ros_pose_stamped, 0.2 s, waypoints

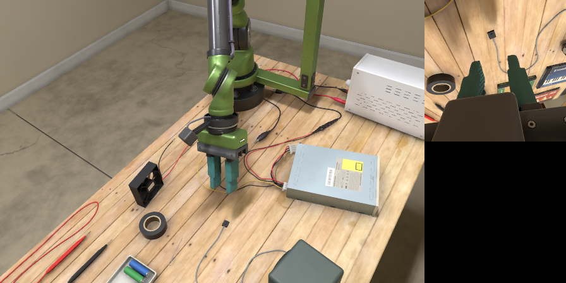R 375 227 865, 36 21 -91, -9 98 19, 31. Camera 704 532 1444, -51 -49 -71, -61 79 -11
pose: {position: {x: 0.3748, y: 0.2271, z: 0.8650}, orientation: {x: -0.026, y: 0.977, z: 0.101, w: 0.187}}
gripper: {position: 0.0311}

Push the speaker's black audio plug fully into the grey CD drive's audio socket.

pose: {position: {x: 0.3800, y: 0.2252, z: 0.8297}, orientation: {x: -0.063, y: 0.970, z: 0.105, w: 0.208}}
